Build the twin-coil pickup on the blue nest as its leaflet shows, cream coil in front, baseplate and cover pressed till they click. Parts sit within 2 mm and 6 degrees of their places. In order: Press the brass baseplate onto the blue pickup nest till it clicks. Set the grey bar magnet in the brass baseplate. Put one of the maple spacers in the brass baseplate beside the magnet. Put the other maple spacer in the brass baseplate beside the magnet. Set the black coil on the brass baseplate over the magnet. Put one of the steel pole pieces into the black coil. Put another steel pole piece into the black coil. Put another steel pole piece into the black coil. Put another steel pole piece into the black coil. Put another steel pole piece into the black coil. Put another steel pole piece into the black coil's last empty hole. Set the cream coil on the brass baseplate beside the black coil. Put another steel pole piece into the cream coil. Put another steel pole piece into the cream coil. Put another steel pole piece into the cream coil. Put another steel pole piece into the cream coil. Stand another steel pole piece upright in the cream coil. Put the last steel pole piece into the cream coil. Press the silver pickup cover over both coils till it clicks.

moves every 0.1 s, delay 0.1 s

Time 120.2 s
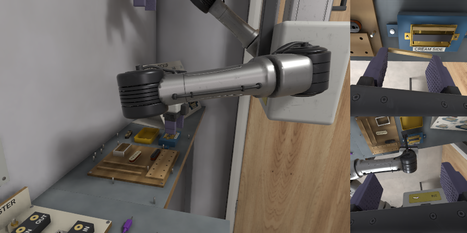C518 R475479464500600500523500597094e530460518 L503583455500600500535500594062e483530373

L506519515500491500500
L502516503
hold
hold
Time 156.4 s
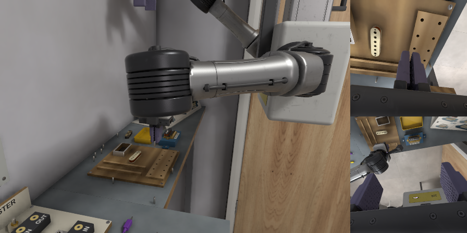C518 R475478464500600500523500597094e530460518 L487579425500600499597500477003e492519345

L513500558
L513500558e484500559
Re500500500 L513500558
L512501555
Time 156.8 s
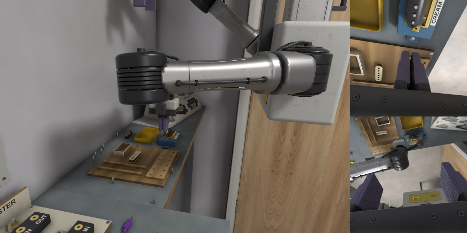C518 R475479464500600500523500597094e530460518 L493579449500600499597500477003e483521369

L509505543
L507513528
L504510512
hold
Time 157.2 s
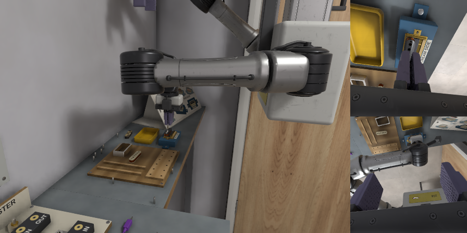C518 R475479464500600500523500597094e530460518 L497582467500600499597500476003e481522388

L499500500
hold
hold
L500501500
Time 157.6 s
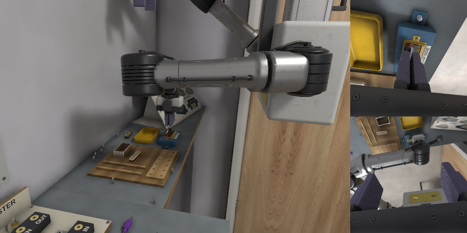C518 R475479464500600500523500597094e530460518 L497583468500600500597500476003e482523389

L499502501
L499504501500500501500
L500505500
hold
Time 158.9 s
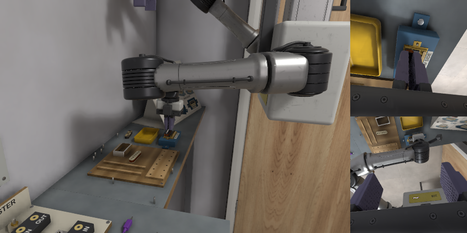C518 R475479464500600500523500597094e530460518 L497587468499600500597501476010e482525390

hold
hold
hold
hold
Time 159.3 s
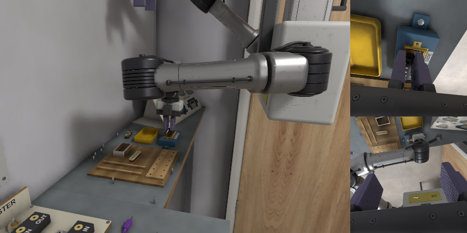C518 R475479464500600500523500597094e530460518 L497587468499600500597501476013e482525390

hold
L496495492
L491490483500500500505
L484491468
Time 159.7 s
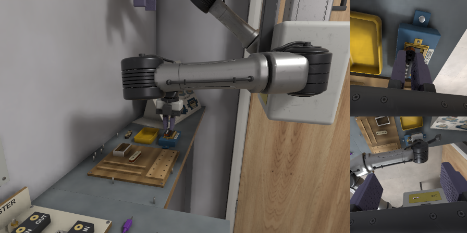C518 R475479464500600500523500597094e530460518 L496586467499600500597501477013e482525389

L480497458
L478500452
L477500451
L476500451
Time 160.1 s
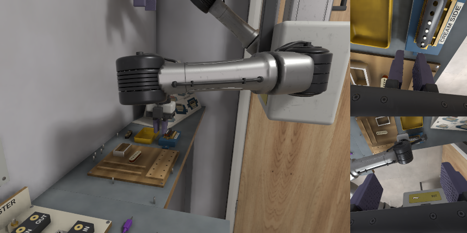C518 R475479464500600500523500597094e530460518 L488584449499600500597501476018e483523372

L476500452
L477500452500500499500e516495454
L477500452e517494459
L476500451e519495460
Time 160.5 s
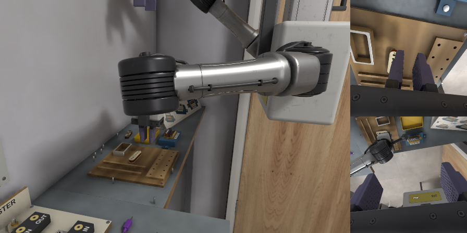C518 R475479464500600500523500597094e530460518 L478584429500600500597500476018e489522352

L476500451e520497463
L477500451e521498465
L477501452e520499470
L477502452e520498472
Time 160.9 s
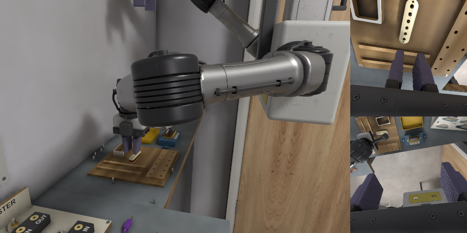C518 R475479464500600500523500597094e530460518 L469584409500600500597500476018e497521336

L478504455
L484512467
L491518482
L497515494
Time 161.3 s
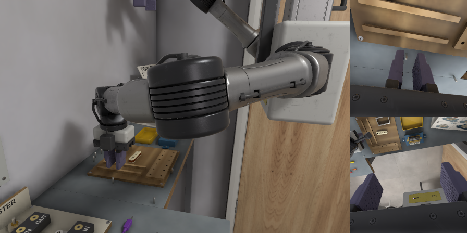C518 R475479464500600500523500597094e530460518 L461587393500600500597500476018e504521327

hold
hold
hold
hold
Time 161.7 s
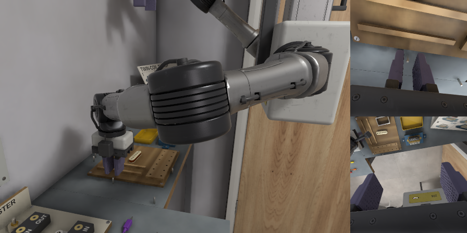C518 R475479464500600500523500597094e530460518 L461590392500600500597500476018e505522326

hold
hold
L500500501
hold
hold
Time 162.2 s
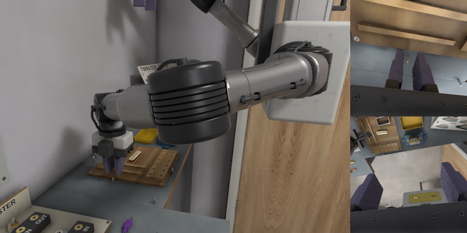C518 R475479464500600500523500597094e530460518 L461590392500600500597500476018e505522327

hold
L500505500
L501509500
L501510500
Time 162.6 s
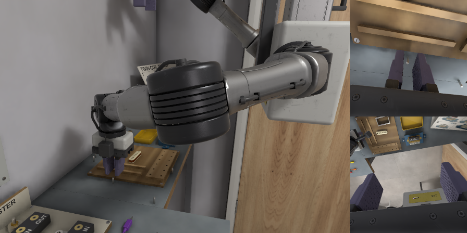C518 R475479464500600500523500597094e530460518 L461591392500600500597500476018e505523327

L501507500
L500504500
hold
hold
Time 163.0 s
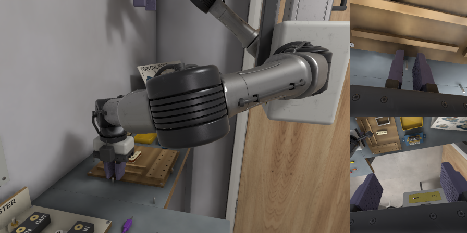C518 R475479464500600500523500597094e530460518 L461594392500600500597500477018e504524327

L500500500500500500482
hold
hold
hold
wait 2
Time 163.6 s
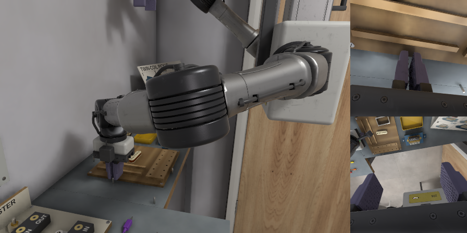C518 R475479464500600500523500597094e530460518 L461594392500600500597500476004e504524327

L500501500
hold
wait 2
L500487501
L502473505
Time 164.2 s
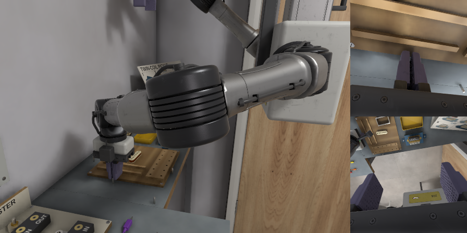C518 R475479464500600500523500597094e530460518 L461594392500600500597500477003e504524327

L508464518
L515467531e489485512
L521478545
L524491551
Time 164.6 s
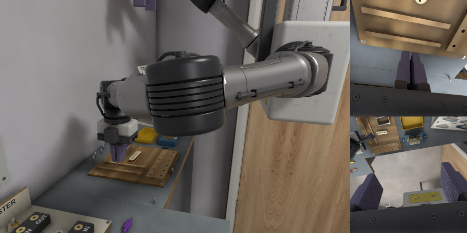C518 R475479464500600500523500597094e530460518 L464581399500600500597500477003e503519329

L525499553
L525500553
L525500553e477499542
L525500554
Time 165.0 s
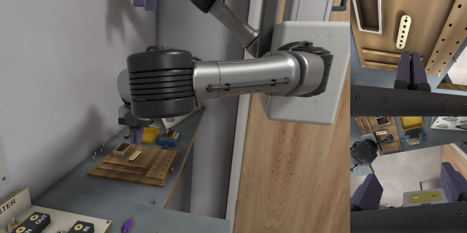C518 R475479464500600500523500597094e530460518 L474579420500600500597500477003e494519342

L525500553
L526500553
L526500553
L525500553e489501554
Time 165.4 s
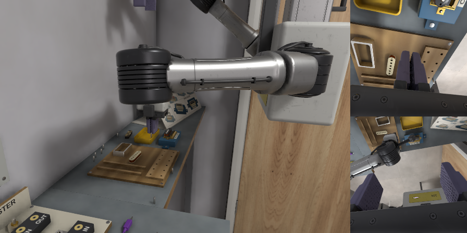C518 R475479464500600500523500597094e530460518 L484579442500600500597500477003e485520362

L524500553e492500555
L524501551
L519507539
L513511526
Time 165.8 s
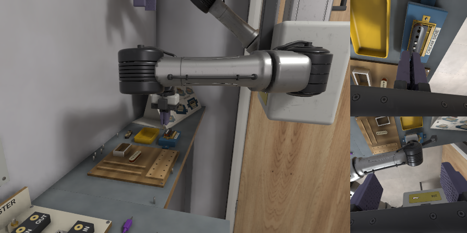C518 R475479464500600500523500597094e530460518 L494579464500600500597500477003e481521384

L506509511
L501504503
hold
hold
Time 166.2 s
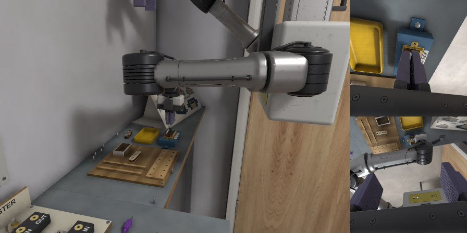C518 R475479464500600500523500597094e530460518 L497582471500600500597500476003e482523392

hold
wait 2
L500500499
hold
hold
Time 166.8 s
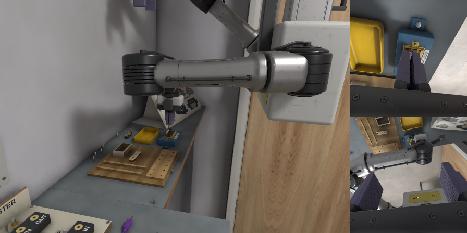C518 R475479464500600500523500597094e530460518 L497582471500600500597500476003e482523392

hold
L500501500
L500502500500500499500
L500504500
L500505500
L501504500
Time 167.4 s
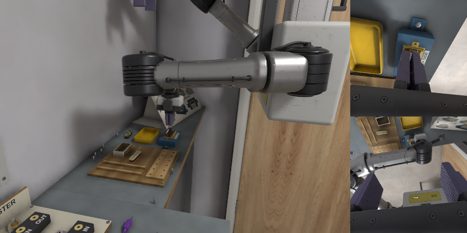C518 R475479464500600500523500597094e530460518 L497583471501600500597499477003e482524392

hold
hold
L500501501
L500500501
L501500500
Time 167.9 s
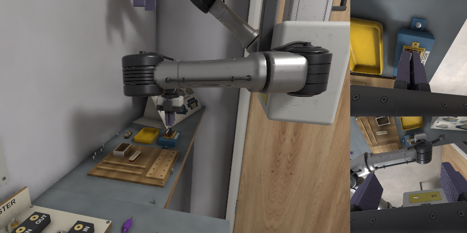C518 R475479464500600500523500597094e530460518 L497583471501600500597499477003e482524392

L501500499
L501500500
L501501501
L500501501
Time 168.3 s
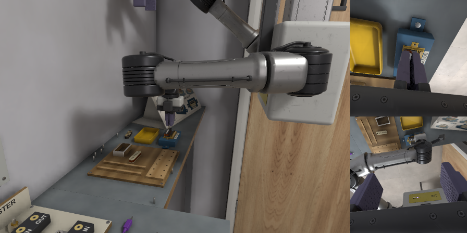C518 R475479464500600500523500597094e530460518 L497583471501600500597499476003e482524392

L499501500
L499502500
L500502499
hold
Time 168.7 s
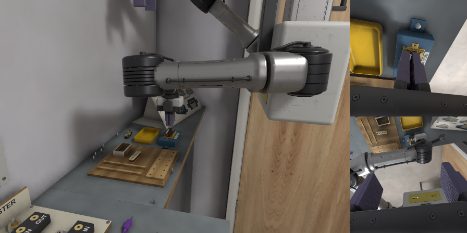C518 R475479464500600500523500597094e530460518 L497584471501600500597499477003e482524392

hold
hold
L500505500
L500508500500500500510
L500507500
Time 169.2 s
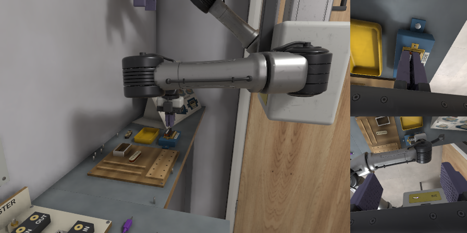C518 R475479464500600500523500597094e530460518 L497585471501600500597499477003e482525392

L500503500
hold
hold
hold
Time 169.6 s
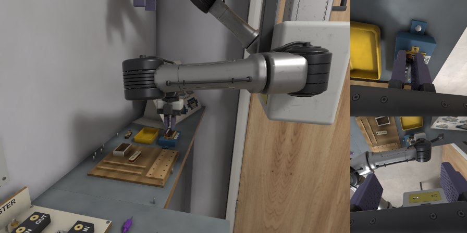C518 R475479464500600500523500597094e530460518 L497587471501600500597499476013e482526392

L499495491
L498490480500500500505
L497491464e500491465
L496497452e502491451
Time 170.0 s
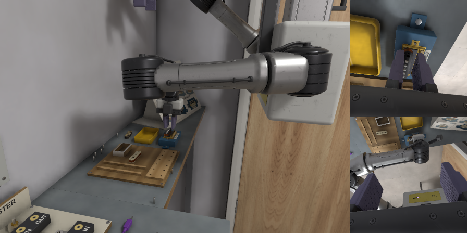C518 R475479464500600500523500597094e530460518 L497585467501600500597499476018e482525388

L495500445
L495501443
L496500444
L496500444
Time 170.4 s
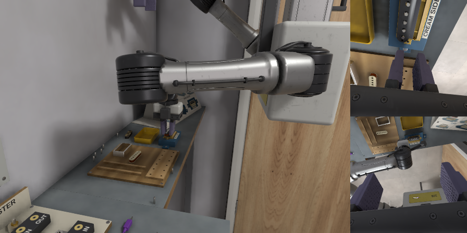C518 R475479464500600500523500597094e530460518 L496584446501600500597499476018e484522367

L495500445
L495501444e526496445
L496501445e529494448
L496500445
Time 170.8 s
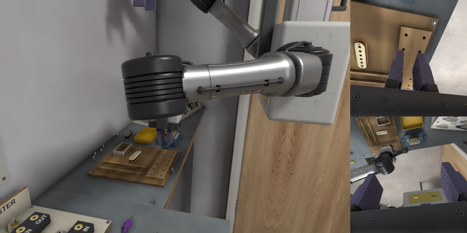C518 R475479464500600500523500597094e530460518 L494584423501600500597499476018e493521343

L495500445
L495500444
L495500445
L496500445
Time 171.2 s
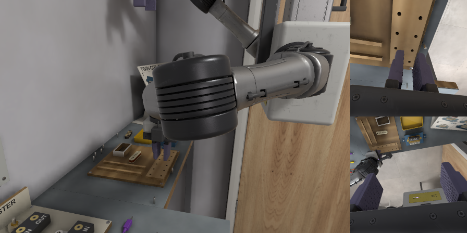C518 R475479464500600500523500597094e530460518 L492584400501600500597499476018e509520322

L496501445500499501500
L496504448
L497512462
L498518478
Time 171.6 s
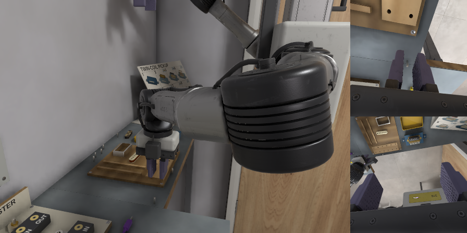C518 R475479464500600500523500597094e530460518 L491585378500600501597500477018e528520307

L498515492
hold
hold
hold
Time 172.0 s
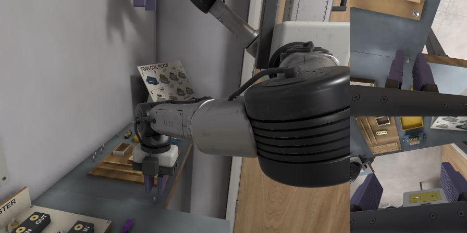C518 R475479464500600500523500597094e530460518 L490590372500600501597500477018e532522305

L501504501
L501509501e496498502
L501510501
L500507500
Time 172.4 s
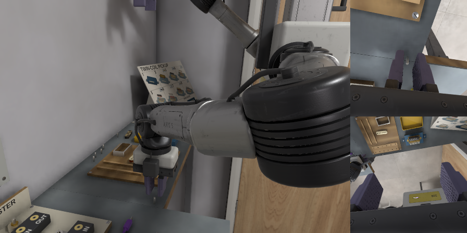C518 R475479464500600500523500597094e530460518 L491592372500600500597500477018e532522305

L500504500
hold
hold
L500500500500501500482
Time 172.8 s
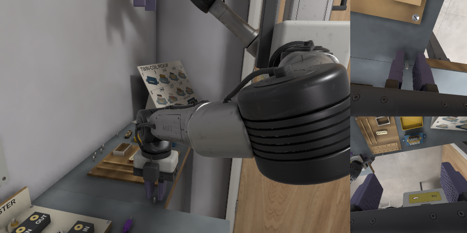C518 R475479464500600500523500597094e530460518 L490594372500600500597500477018e531521306

hold
L500501500
hold
hold
